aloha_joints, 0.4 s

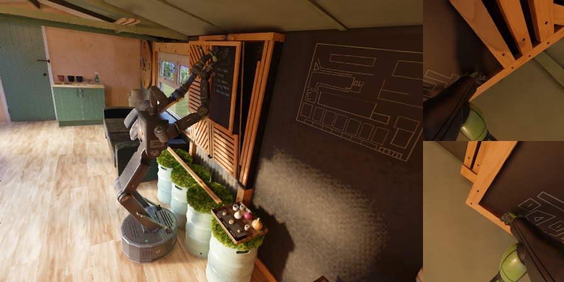R joints 116 6 -41 63 -33 -39 -112, 459 -119 1828, -14 -6 99, 99 -1 14, 96, tips 15 -36 106, 21 130 107, 4 130 108, -13 131 104, -30 123 86. L joints 122 3 -45 51 -33 -34 -107, 480 104 1847, -11 4 99, -99 1 -11, 96, tips 15 36 106, 21 -130 107, 4 -131 108, -13 -131 104, -31 -125 83. Torso joints 468. Base. Camera -419 -1578 1761, 49 79 -37, 86 -49 11
[2.123, 0.056, -0.789, 0.892, -0.582, -0.601, -1.865, 1.00, 0.015, 0.036, 0.106, 0.021, -0.130, 0.107, 0.004, -0.131, 0.108, -0.013, -0.131, 0.104, -0.031, -0.125, 0.083, 2.023, 0.112, -0.718, 1.107, -0.581, -0.685, -1.962, 1.00, 0.015, -0.036, 0.106, 0.021, 0.130, 0.107, 0.004, 0.130, 0.108, -0.013, 0.131, 0.104, -0.030, 0.123, 0.086, 0.468, 0.000, 0.000, 0.000]

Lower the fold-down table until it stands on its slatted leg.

[2.119, 0.042, -0.782, 0.853, -0.671, -0.577, -1.788, 1.00, 0.015, 0.036, 0.106, 0.021, -0.130, 0.107, 0.004, -0.140, 0.103, -0.013, -0.131, 0.104, -0.031, -0.125, 0.083, 2.082, 0.060, -0.710, 0.921, -0.661, -0.590, -1.874, 1.00, 0.015, -0.036, 0.106, 0.021, 0.129, 0.107, 0.004, 0.130, 0.108, -0.013, 0.131, 0.104, -0.031, 0.124, 0.084, 0.468, 0.000, 0.000, 0.000]
